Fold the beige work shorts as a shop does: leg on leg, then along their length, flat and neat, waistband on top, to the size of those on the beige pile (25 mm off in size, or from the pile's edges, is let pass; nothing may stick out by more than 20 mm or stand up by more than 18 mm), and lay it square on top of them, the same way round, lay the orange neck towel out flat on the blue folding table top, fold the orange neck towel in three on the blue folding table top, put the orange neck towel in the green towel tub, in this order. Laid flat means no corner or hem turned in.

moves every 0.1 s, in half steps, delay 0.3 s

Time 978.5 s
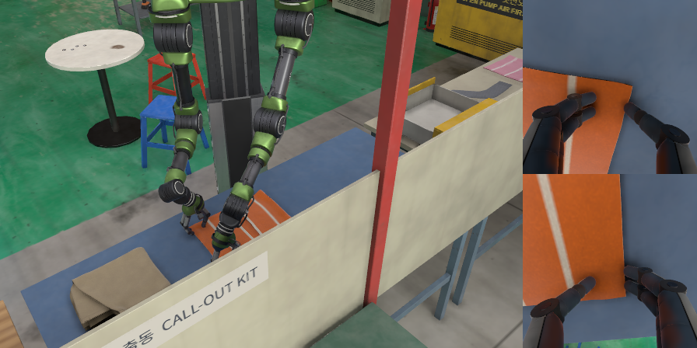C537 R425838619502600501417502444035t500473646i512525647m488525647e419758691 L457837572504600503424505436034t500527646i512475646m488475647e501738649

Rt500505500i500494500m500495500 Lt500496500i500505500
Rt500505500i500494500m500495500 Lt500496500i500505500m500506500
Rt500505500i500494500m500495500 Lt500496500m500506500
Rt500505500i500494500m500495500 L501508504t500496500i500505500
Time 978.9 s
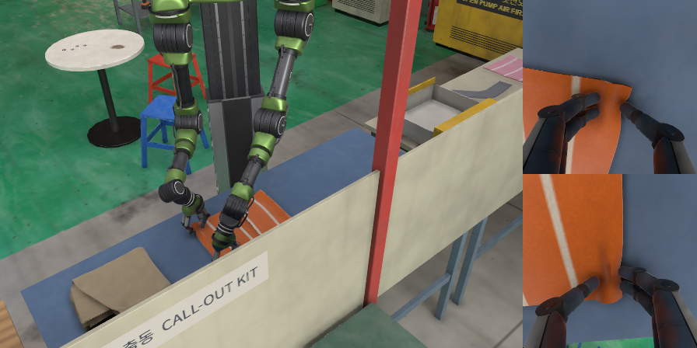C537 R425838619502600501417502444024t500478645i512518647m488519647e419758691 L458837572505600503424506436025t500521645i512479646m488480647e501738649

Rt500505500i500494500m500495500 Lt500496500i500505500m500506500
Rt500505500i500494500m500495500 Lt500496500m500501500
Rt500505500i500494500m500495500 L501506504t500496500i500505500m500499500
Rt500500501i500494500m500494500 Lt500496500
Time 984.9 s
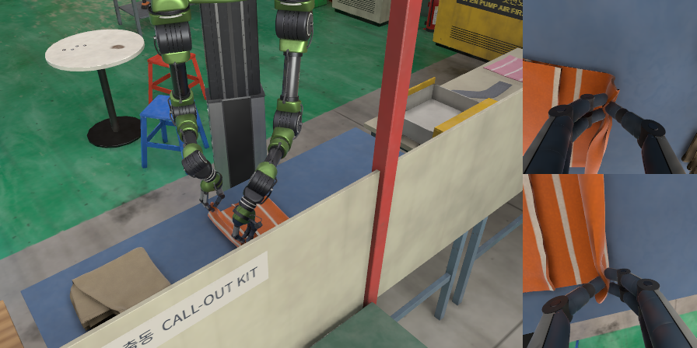C537 R441821630490599490418486445000t500486644i512501646m488502645e411754710 L473821583490599495424489435000t500502644i512490645m488488645e519755679

R560490546491500506500 L557490542494500510500
R560492546493500506500 L557492542494498510500
R560496546494500508500 L557496542494498510500
R560500546494500508500 L557500542494500508500
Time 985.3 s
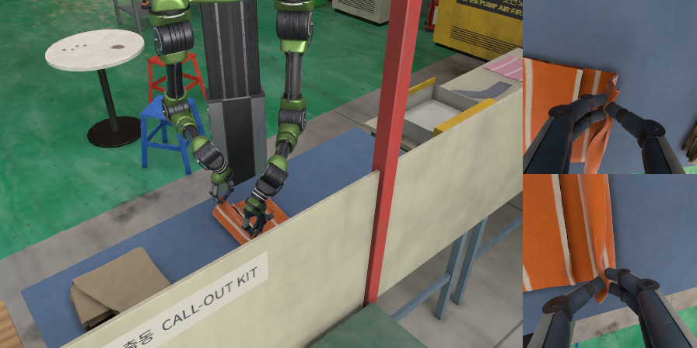C537 R450817637486598486419480445000t500486644i512501646m488502645e403753711 L482818590485598492425483436000t500502644i512490645m488488645e524758689

R560504544494500508500 L557504542494500508500
R560508544494500508500 L555508543494500508500
R557510542495500505500 L555510541492500510500
R557514541495500505500 L552514540492500510500
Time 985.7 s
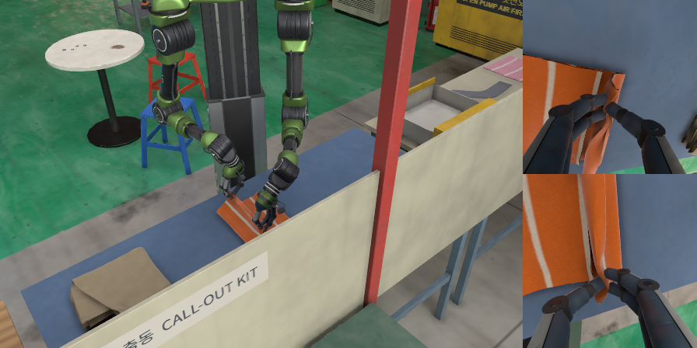C537 R459817644481597482420474446000t500486644i512501646m488502645e395753706 L491817596479597489427477436000t500502644i512490645m488488645e526759699

R554516539493500506500 L552516538492500510500
R552520538494500508500 L549520536494498508500
R550522538494500508500 L547522535494498508500
R547526535494502508500 L542528534494500508500
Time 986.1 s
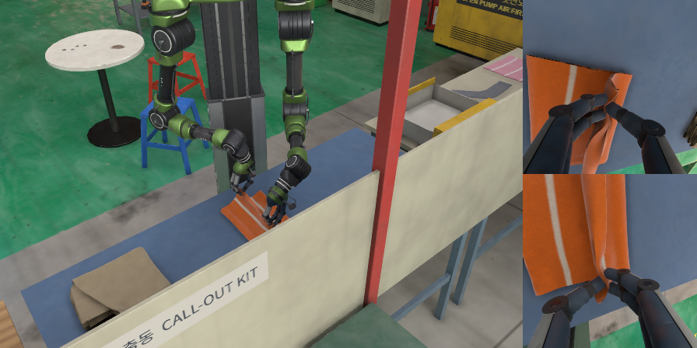C537 R469818650477595479421469447000t500486644i512500646m488502645e394754698 L499818602474595485428471437000t500502644i512490645m488489645e527758707

R544530534494502508500 L541530530492500508500
R539532529494500508500 L537532529494500508500
R535532528496500507500 L534532526494500508500
R529530523495500505500 L527530522494500508500
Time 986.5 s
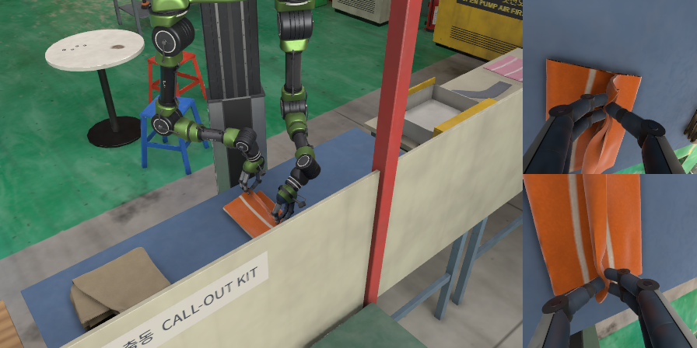C537 R477822657472593475422463449000t500486644i512500646m488502645e399756689 L508822608469593481430464438000t500502644i512490645m488489645e525758714

R524528520495500505500 L522528519
R519526516 L517526516495500505500
R516524512497500503500 L516524512
R511520509497500503500 L511522509497498505500
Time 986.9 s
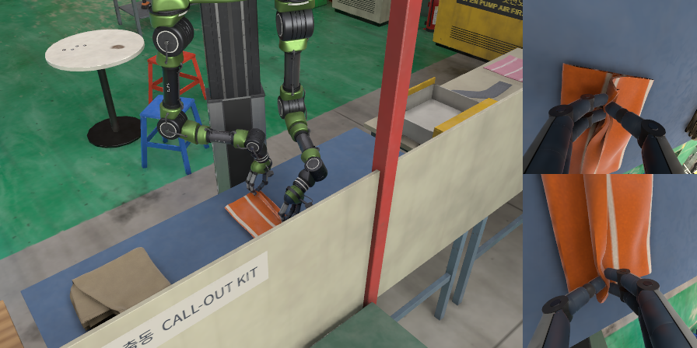C537 R483827661468591472424458450000t500486644i512500646m488502645e404758686 L513827612465591478432459440000t500502644i512490645m488489645e523758715

R508518508 L508518508
L504512505499500502500
L503504503
hold
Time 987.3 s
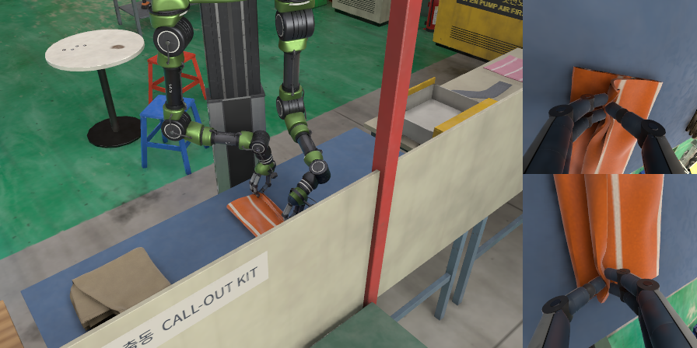C537 R485831662466589470425455451000t500486644i512500646m488502645e408758685 L515831614463590476433456440000t500502644i512490645m488489645e522758714

hold
hold
hold
hold
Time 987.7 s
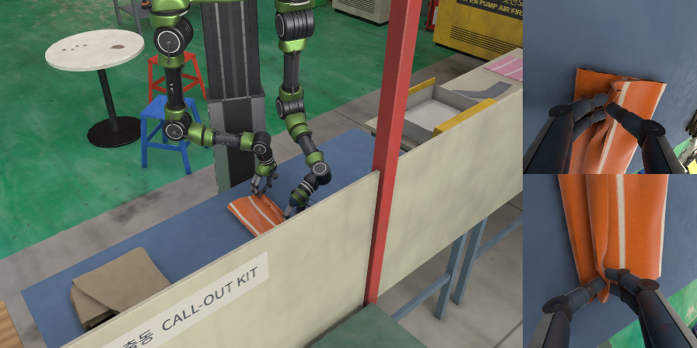C537 R486832663466589470425455451000t500486644i512500646m488502645e408758685 L516832615462589475433455440000t500502644i512490645m488489645e522758714

R498500501 L498500501
R496500501
hold
L498498501
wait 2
R498500499 L498500501
R495500497 L496500499
R493500496 L495500495
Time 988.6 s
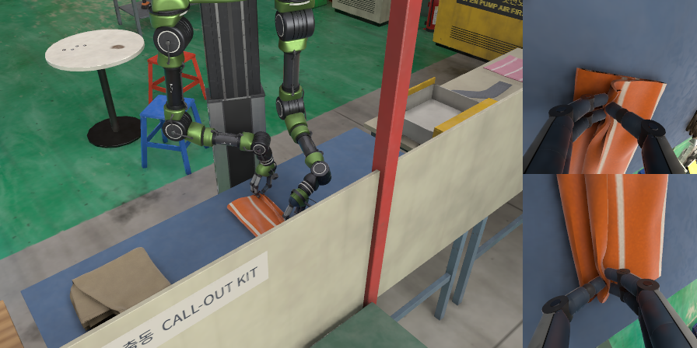C537 R485832663466589470425455451000t500486644i512500646m488502645e408758685 L516832614462589475433455440000t500502644i512490645m488489645e522758714

R490500494 L492498494
R488500493 L492498494
R487500491 L492498494
R488500493 L492500494
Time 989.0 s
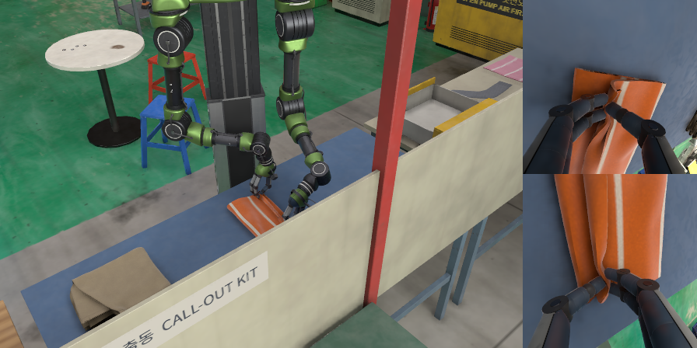C537 R485832662466589470425455451000t500486644i512500646m488502645e407758685 L515833614462589476433455440000t500502644i512490645m488489645e523758714

R490500494 L493500496
hold
hold
hold
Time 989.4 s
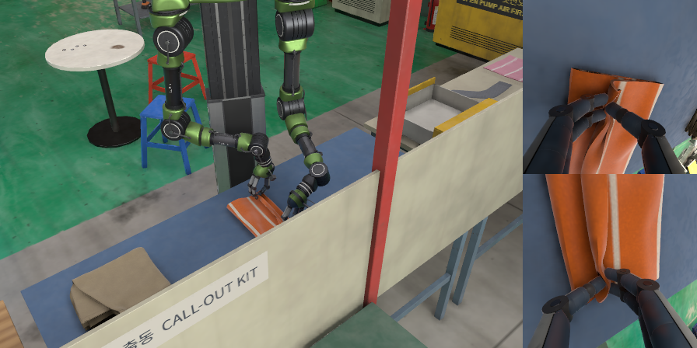C537 R483832660466589470425455451000t500486644i512500646m488502645e406758685 L514832613462589476433455440000t500502644i512490645m488489645e523758713

hold
R501498502t500527485i500481488m500481489 L501498502t500477483i500520490m500517492
R501496502t500510494i500500496m500499496 L501496502t500496495i500505497m500503498
R501494502t500490501i500522501m500521501 L501494502t500520501i500486501m500487501
R501492502t500482502i500528501m500526501 L501492502t500528502i500479502m500481502
R503492503t500478503i500529501m500526501 L501492504t500530502i500477502m500480502
R503492503t500488501i500515500m500514500 L503492503t500515501i500488501m500489501
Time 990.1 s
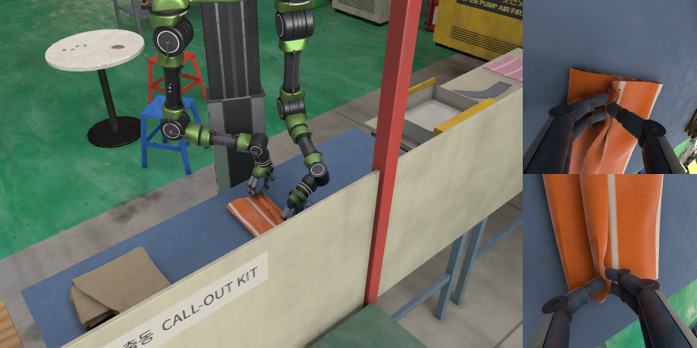C537 R483832660466589470425455451001t500487643i512504645m488505645e406758686 L514832613462589475433455440000t500504643i512490645m488488644e523758713

R503492503t500497500i500505500m500505500 L503492503i500496500m500496500
R503492503 L503490503t500499500
R501492504 Li500501500
R501492504 L501492502
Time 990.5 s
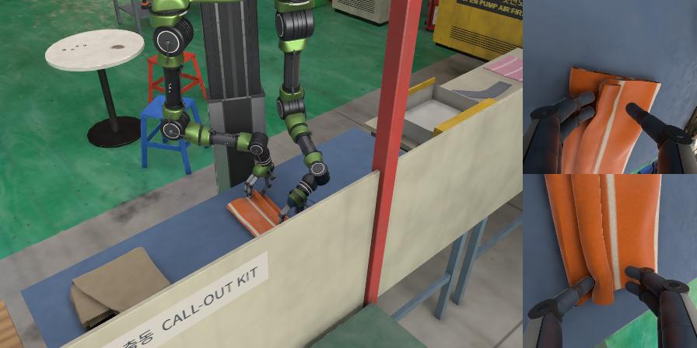C537 R483831660466589470425455451046t500468645i512531646m488530646e406758685 L514831613462589475433455440046t500533645i512469647m488470646e523758714

R501494502 L501494502
R501494502 L501494504
R503496503 L504496505
R506498507502500499500 L506496507
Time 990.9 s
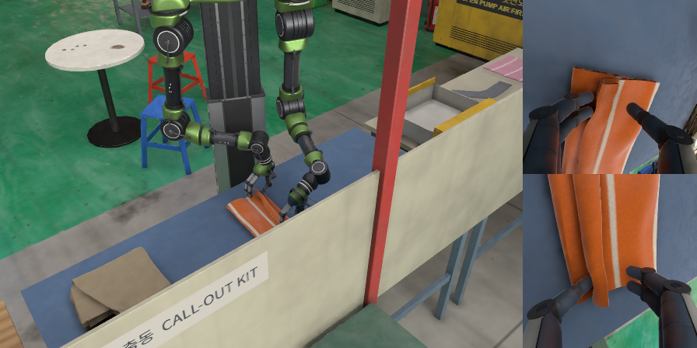C537 R484830661466589470425455451046t500468645i512531646m488531646e406758685 L514830613462589475433455440046t500532645i512469647m488469646e523758714

R511498509 L511498509501500498500
R516498512503500497500 L516498512503500495500
R521496517505500495500 L519496518504500493500
R524496518504500493500 L524494518504500493500
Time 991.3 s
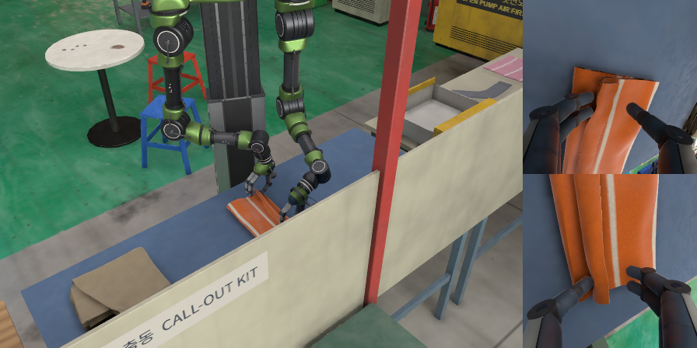C537 R484829661466589470425455451046t500468645i512531646m488531646e406758685 L515829614462589475433455440045t500532645i512469647m488469646e522758715

R526494520506500492500 L524492520506500492500
R526492520508500492500 L526492520506500490500
R526488520509500489500 L526488520507500488500
R526486520511500487500 L527486522508500485500
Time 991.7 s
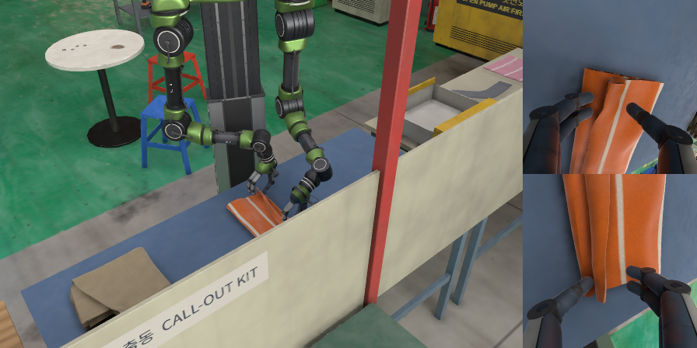C537 R488829664468591472424458450045t500468645i512531646m488531646e408758685 L518829616465591477432459440045t500532645i512469647m488469646e521757716

R526482520510500485500 L526482520510500485500
R523480516512500484500 L524480518512500484500
R521478515514500482500 L519478516512500482500
R516476512516500481500 L515476510513500480500
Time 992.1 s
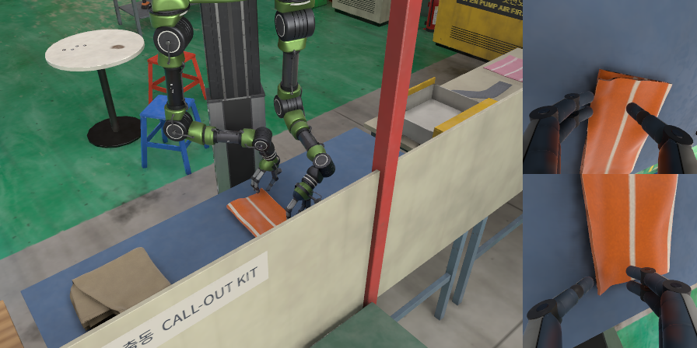C537 R492828666473593476422464448045t500468645i512531646m488531646e408758685 L522828619470593480430464438045t500532645i512469647m488469646e520757717

R513474511515500479500 L510472508515502477500
R510470508517500479500 L508470506516502477500
R508472506517500479500 L505470505515502477500
R505472505516500481500 L505472503513500480500
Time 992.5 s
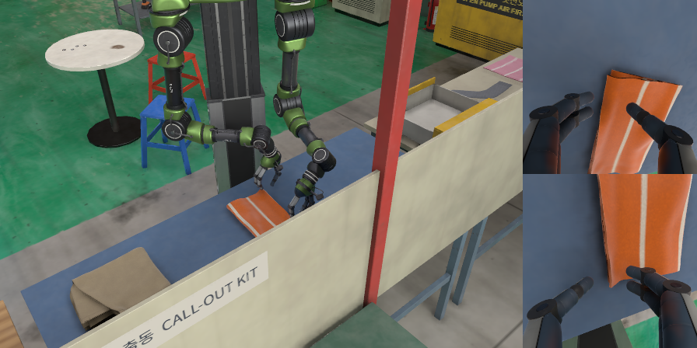C537 R496824669483597484419477446045t500468645i512531646m488531646e406758685 L526824622480597488427477436045t500532645i512469647m488469646e520757719

R503478503512500484500 L502476499510500485500
R501482502509500489500 L500480500509500487500
R501488502 L500486500
hold
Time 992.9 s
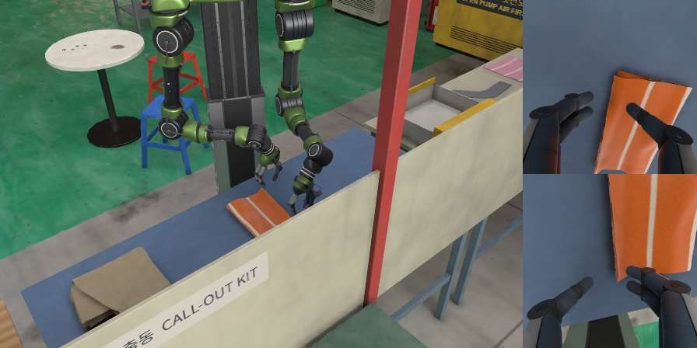C537 R497820670494600493417491444045t500468645i512531646m488531646e403757687 L528820622492600496424491435045t500532645i512470647m488469646e522757718

hold
hold
hold
hold
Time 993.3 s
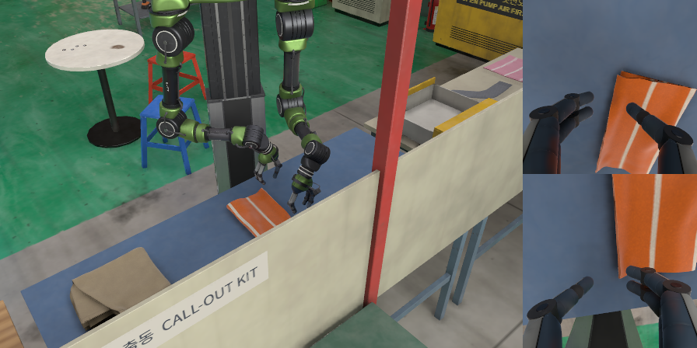C537 R498818670498600497417496444045t500468645i512531646m488531646e402757688 L528818622496600499424496435045t500532645i512470647m488469646e523757718

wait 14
R493504496 L493506498
R485510490499500502500 L485512492498500501500
R472522483 L475522486
R465530476497500505500 L470528481496500501500
R464538475495498505500 L469536479
R469540477496498507500 L472540481496500501500
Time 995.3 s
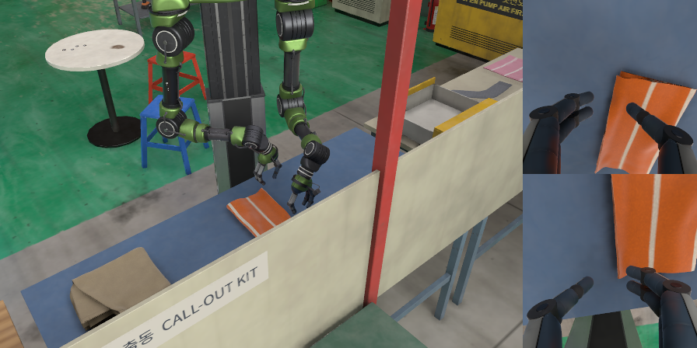C537 R496819669497600496417495444045t500468645i512531646m488531646e401757688 L527819621496600499424496435045t500532645i512470647m488469646e523757717

R477544484 L477544485
R485544490497500505500 L485546492
R490544494 L491544496
R495542497 L495542497498500501500
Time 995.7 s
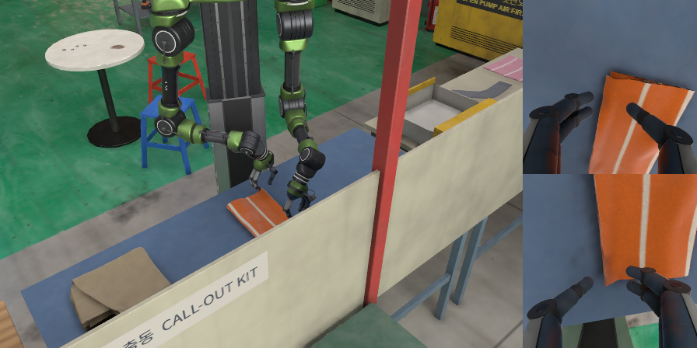C537 R491825665494600494418492444045t500468645i512531646m488531646e400757690 L522825618496600497424495435045t500532645i512470647m488469646e525758715

R498536499 L496536499
R498528501 L498528501
hold
hold
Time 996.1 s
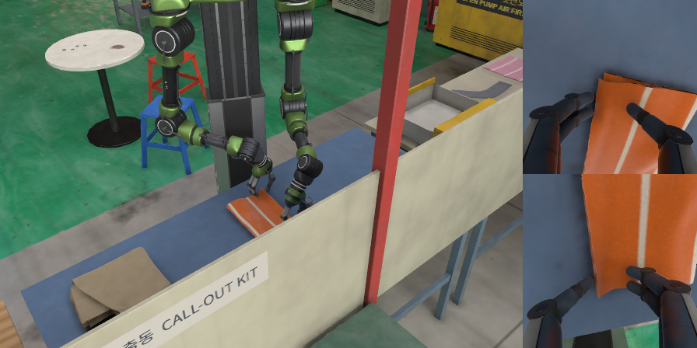C537 R489831664492599494418490444045t500468645i512531646m488531646e401757690 L521831617496600497424495435045t500532645i512470647m488469646e525758714

hold
hold
R500502500 L499500502
R500504500 L499504502
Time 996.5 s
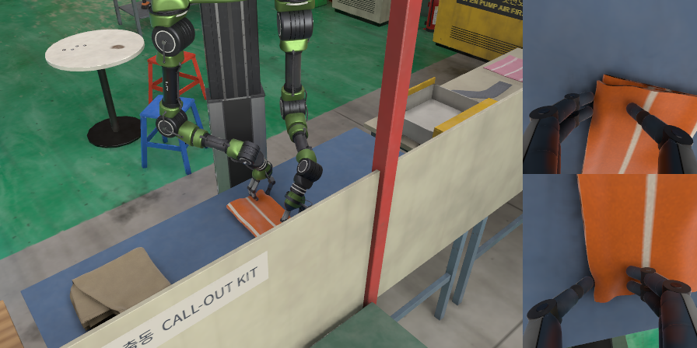C537 R489834664492599494418490444045t500468645i512531646m488531646e402757690 L521835617495600496424494435045t500532645i512470647m488469646e525758713

R500506500 L499506502
R498506501 L500508500
R498508501 L500508500
L500510500
R499508502 L498510501
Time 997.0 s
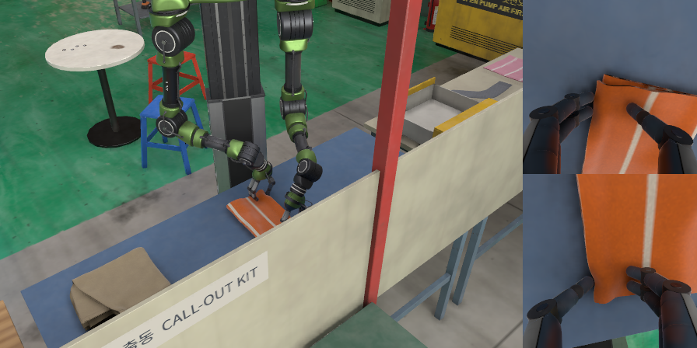C537 R489835664492599494418490444045t500468645i512531646m488531646e402757690 L521835617495600496424494435045t500532645i512470647m488469646e525758713

L498510501
L498510501t500500501
R498504501
L501508502t500501501
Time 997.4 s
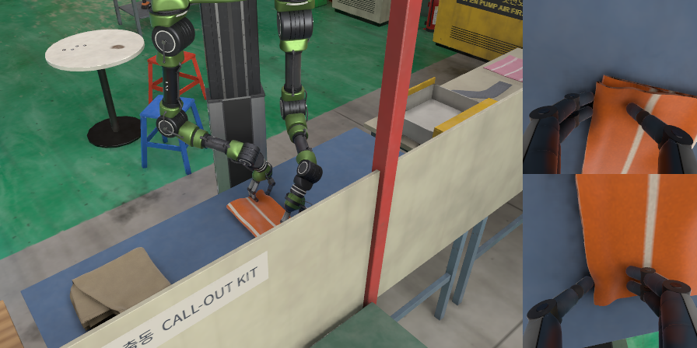C537 R489836664492599493418490444045t500468645i512530646m488530646e402757690 L521836617495600496424494435045t500531645i512470647m488469646e525758712

R498504501m500500501
R498504501 L501506502t500502501
Ri500500501
R498506501 L501506502t500503501
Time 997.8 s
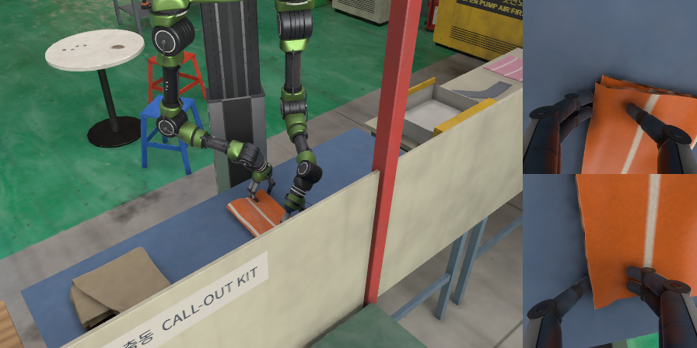C537 R489836664492599493418490444045t500468645i512530646m488530646e402757690 L520837617495600495424493436044t500530645i512470647m488469646e525758712

hold
hold
R498504501
Ri500501500m500501500 Lt500503501
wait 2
Rt500505500i500495500m500496500 Lt500496501i500505500m500504501
Lt500495500
Rt500505500 Lt500495500i500505500m500505500
Rt500505500i500495500m500496500 Lt500499500i500505500m500506500
Rt500505500i500495500m500496500 Li500505500m500506500
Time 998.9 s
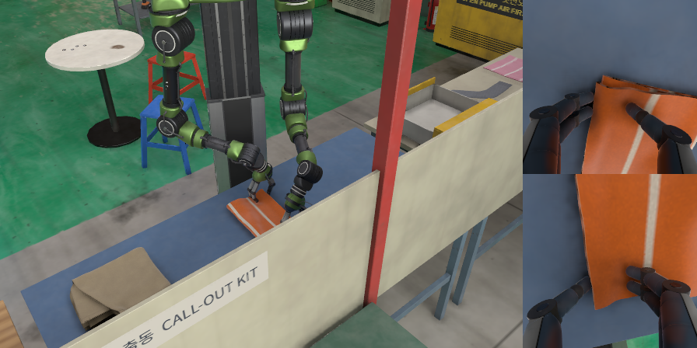C537 R489837664492599493418489444042t500471645i512529647m488530646e402757689 L520837617495600495424493435042t500530646i512472647m488471647e525758712

Rt500505500i500495500m500496500 Li500505500m500505500
Rt500505500i500495500m500496500 L503508503i500505500m500506500
Rt500505500i500495500m500496500 Li500505500m500506500
Rt500505500i500494500m500496500 Li500505500m500506500
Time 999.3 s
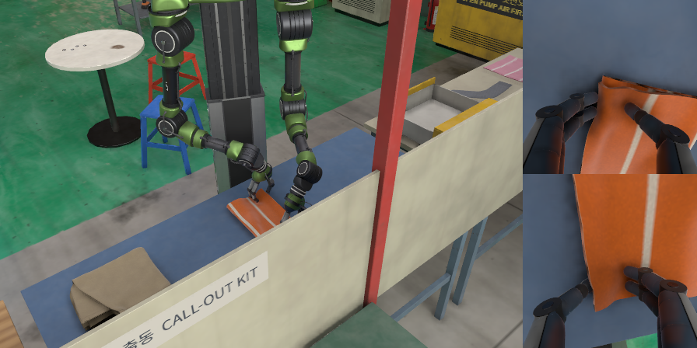C537 R489837664492599493418489444034t500477645i512527647m488527646e402757689 L520837616495600495424493436035t500529646i512477647m488477647e525758712

Rt500505500m500501500 Li500506500m500506500
R501506502t500505500i500494500 Li500506500m500506500
Rt500506499i500498499 Li500506500m500507500
Rt500506499 Lt500499500i500506499m500507499
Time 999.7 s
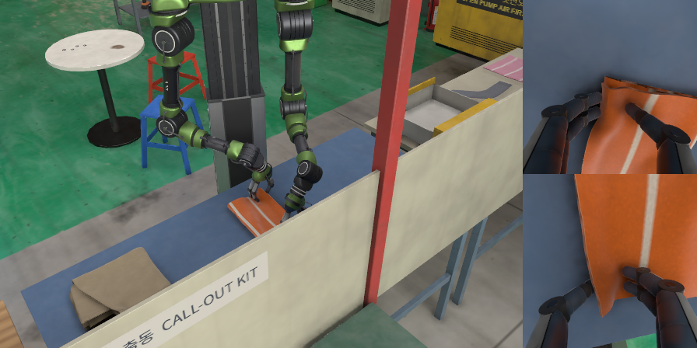C537 R489836664492599493418489444027t500481646i512525647m488526646e402757689 L520837616495600495424493436031t500530646i512482647m488482647e525758712

R498504501t500506499i500498499 Li500507499m500507499
R498504501t500506500i500499500m500501501 Li500506499m500507499
Rt500508496i500493498m500494499 Lt500499500i500506500m500506500
Rt500520489i500482494m500483495 Lt500499500i500506500m500506500
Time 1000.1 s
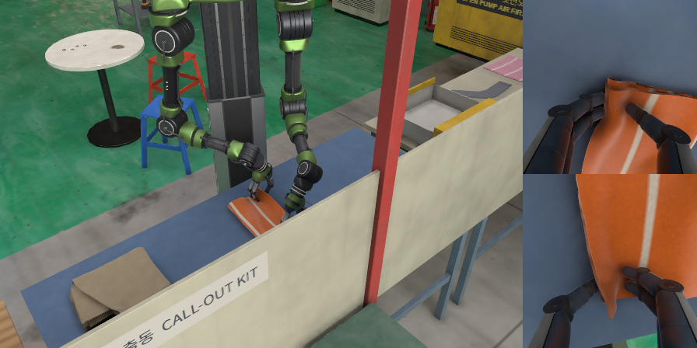C537 R489836664492599493418489444024t500485646i512525647m488527646e402757689 L520837617494600495424493436025t500530646i512487647m488488647e525758712

R498506501t500529481i500472490m500474491 L501508502t500499500i500506499m500507499
Ri500475490m500477491 Lt500500501i500507499m500507499
Rt500520487i500479492m500480493 Lt500497500i500504498m500504498
Rt500520487 Lt500483495i500513493m500513493
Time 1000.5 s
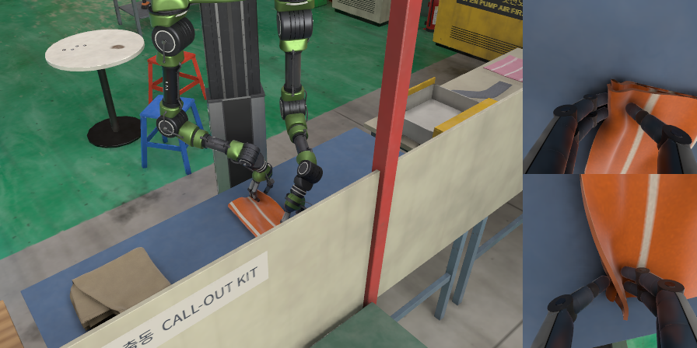C537 R489837664492599493418490444005t500498640i512518644m488520644e402757690 L520837617495600495424493436020t500531645i512493648m488494648e525758712

R499504502i500479492 L501506502t500470489i500522488m500522487
R499506502 Lt500465484i500525485m500525484
Rt500521487 L501506502t500468486i500522487m500523486
Rm500481493 L502508501
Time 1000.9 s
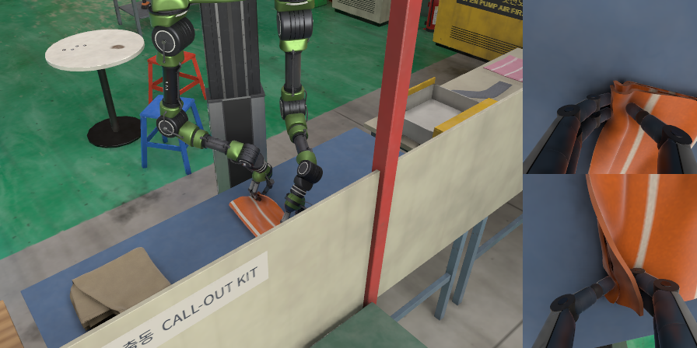C537 R489837664492599493418490444002t500498640i512516644m488518644e402757690 L520837617495600495424493435012t500528644i512498645m488499646e525758712

Rt500521486
R499504502m500480493
Rt500521486i500478491
hold
R499506502
Rm500480492
hold
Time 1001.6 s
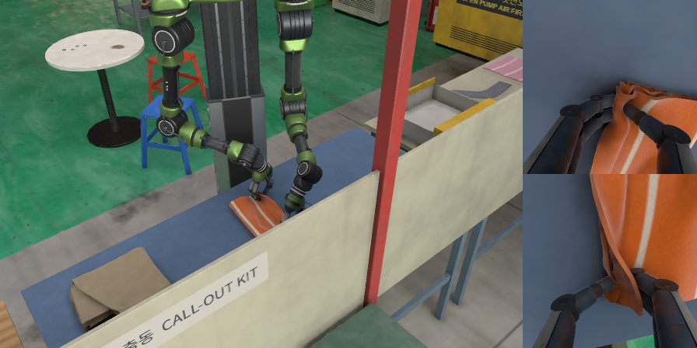C537 R489837664492599493418490444002t500498641i512516644m488518644e402757690 L520837617495600496424493436008t500526643i512501644m488501645e525758712

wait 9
R499504502
hold
R499506502
hold
hold
hold
hold
R496500501502500499500 L498502501502500499500
R494496500 L496498499
R491490496 L493492498500502500500
R488484495501502502500 L491484496499502502500
R485478492t500522486 L488478493
R485472490499502504500 L485472492497502505500
R483466490 L483466490497502505500
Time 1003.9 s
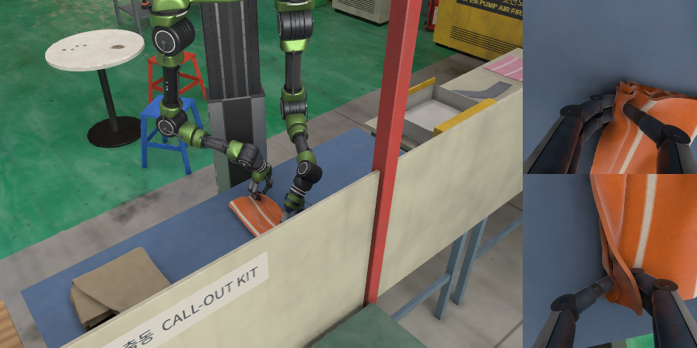C537 R488835663492600494418490444002t500498641i512516645m488518644e401757690 L520836616494600496423493436007t500526643i512501644m488501645e525758712

R482462488497500505500t500522485m500480492 L482460488496502507500
R482458486498502507500 L480456487496502507500
R479454485496502507500 L479454485494502510500
R477452485496502509500 L477450484494502510500
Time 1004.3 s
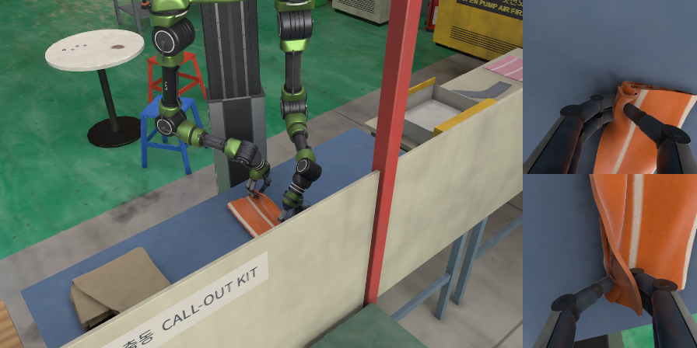C537 R486831661490599493418488445002t500498641i512516645m488518644e400757691 L517831615491599494423490437007t500526643i512502644m488502644e525758712

R477450485494500510500 L477448484492502510500
R477448484493500512500 L477446484492500510500
R478446479491498513500 L478444481491498513500
R477444475491496513500 L482444480491496513500
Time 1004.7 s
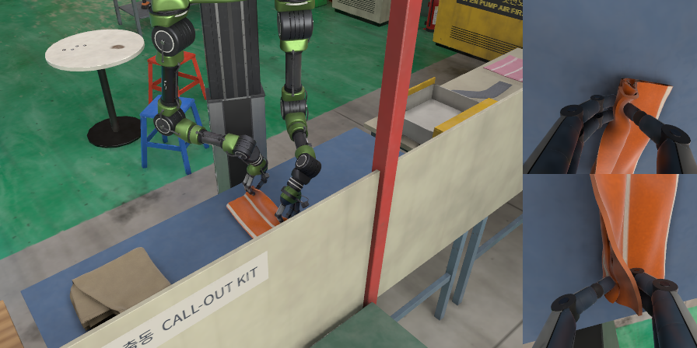C537 R482823659486599491418484446002t500498641i512516645m488518644e399756693 L513824612486599491423484439007t500526644i512502644m488502644e525758712

R478442473492496515500 L485442477490496515500
R479442470490494515500 L489442476490494515500
R479442468488494518500 L491442475490492517500
R480444466488492518500 L495444474488492518500
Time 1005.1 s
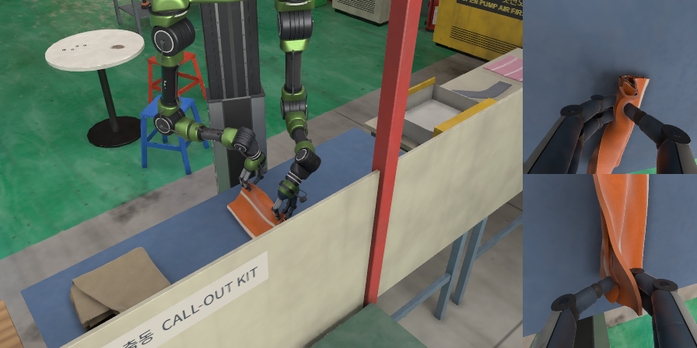C537 R479814655480597487420476445002t500498641i512516645m488518644e399756693 L510815608480597487425476438007t500526644i512502643m488502644e525758712

R484446465488490518500 L497446474488490518500
R488450464488490518500 L501448475486490516500
R491452465486488518500 L506452478486488516500i500518489
R494456462486488518500 L513456478486488516500
